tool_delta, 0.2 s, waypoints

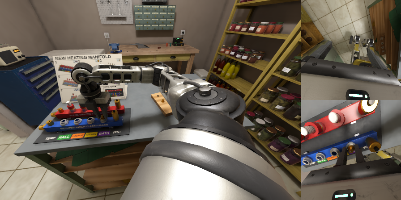R -226 350 324, 0 100 0, 100 0 0, 24. L -359 109 -195, 0 100 0, 47 0 88, 110. Base. Head -62 38. Camera 427, 0 62 78, 100 0 0

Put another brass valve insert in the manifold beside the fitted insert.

R500500498500500500500 L500500500500500500500 B500500500
